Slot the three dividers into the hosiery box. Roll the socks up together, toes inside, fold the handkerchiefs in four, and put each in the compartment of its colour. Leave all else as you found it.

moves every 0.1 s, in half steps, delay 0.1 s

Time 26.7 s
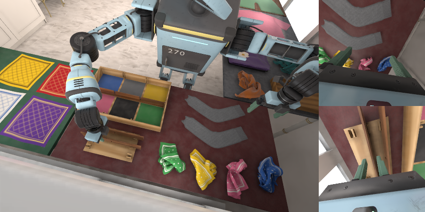C559 R446678308500600500520500598029e429607382 L628636327500600500598500478110e686594376

hold
R500522500
R500542500
R500550500502498501500
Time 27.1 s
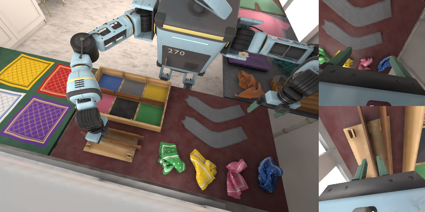C559 R446681308500600500520500598029e429608382 L628636327500600500598500478110e686594376

R501542498
R502528501
hold
R500500500
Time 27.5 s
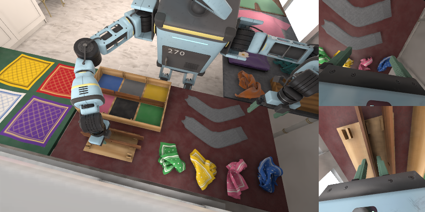C559 R446689308499600500519500598029e431613380 L628636327500600500598500478110e686594376

hold
R500500500500500500472
hold
hold
hold
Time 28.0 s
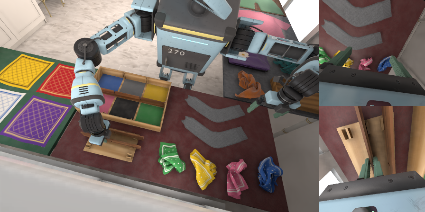C559 R446689308499600500519500598005e431613381 L628636327500600500598500478110e686594376

hold
hold
R500484500
R500464500
R501442498e492466503
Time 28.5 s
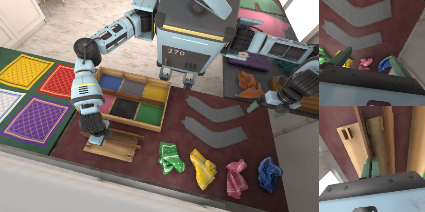C559 R446688308499600500519500598004e431612381 L628636327500600500598500478110e686594376

R500430500
R499422502
R499426508501498498500
R500446517501488498500
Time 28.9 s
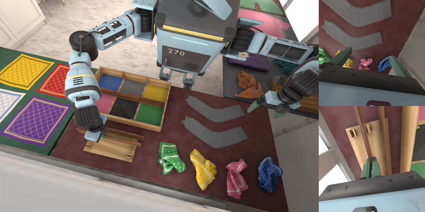C559 R446673308499600500519500598004e429605382 L628636327500600500598500478110e686594376

R497468529500478500500
R499486536500472500500
R499494542500468500500e473492532
R500500545500466500500e474490535
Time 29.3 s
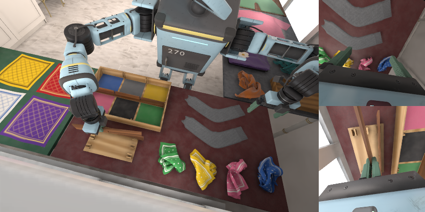C559 R446665315500600500502500600004e423600389 L628636327500600500598500478110e686594376

R499500547500468500500
R497498546500468500500
R497502546500466500500
R500500545500466500500
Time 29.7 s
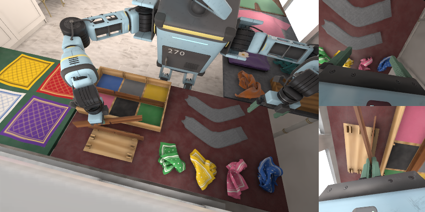C559 R446665324500600500480500598004e418600396 L628636327500600500598500478110e686594376

R500500545500468500500
R498500544502468501500
R497500546502468501500
R499500547501468498500
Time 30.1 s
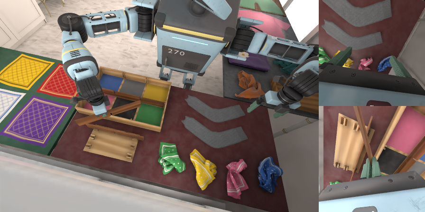C559 R445665334499600500456500590004e414600404 L628636327500600500598500478110e686594376

R499500547501466498500
R497500546500466500500
R497500546500468500500
R500500545500468500500e488496538
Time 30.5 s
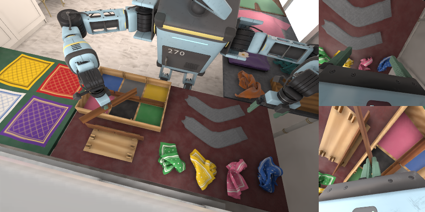C559 R445665344500600500434500575004e410601413 L628636327500600500598500478110e686594376

R500500545502468501500e491494535
R497500546502468501500
R497500546500468500500
R499504547500466500500
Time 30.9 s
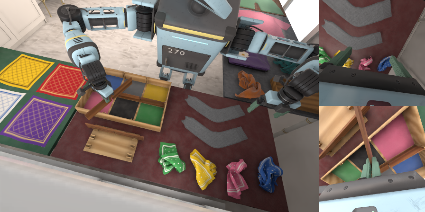C559 R445665354500600500418500557004e407600421 L628635327500600500598500479110e686593376

R500500545500468500500
R500500545500468500500
R498502544500468500500
R497512548502474501500
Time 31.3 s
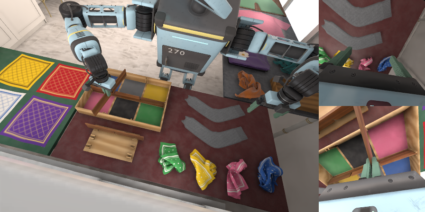C559 R445666364500600500406500535004e406602431 L628636327500600500598500478110e686594376

R498520551502484501500
R499524542502492501500
R499522532
R499514519
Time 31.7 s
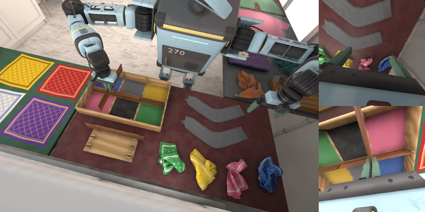C559 R444669374500600500402500521004e405603440 L628636327500600500598500478110e686594376

hold
hold
hold
R501500498
R503500497
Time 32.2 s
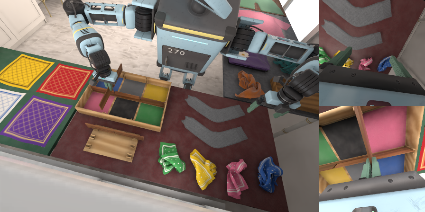C559 R444671377500600501402500521004e405604442 L628636327500600500598500479110e686594376

R505502493498498499500
R505504491
R505504491
R507506494
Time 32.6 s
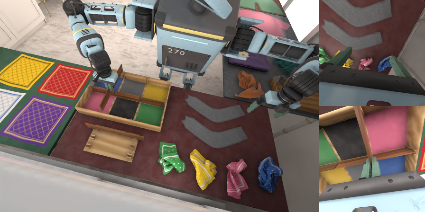C559 R445671375500600500402500520004e405604441 L628636327500600500598500478110e686594376

R504510495
R501512498
R500510500
R500510500
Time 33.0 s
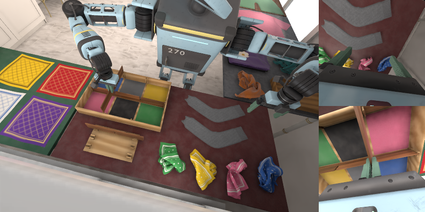C559 R446674374500600500402500520004e405604439 L628636327500600500598500478110e686594376

R500510500
R500510500
R500512500
R499514502
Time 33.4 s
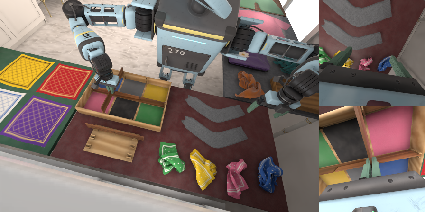C559 R446675374500600499402500520004e405605439 L628636327500600500598500478110e686594376

R500516500
R500516500
R500498500500500500500
R500494500503500499500
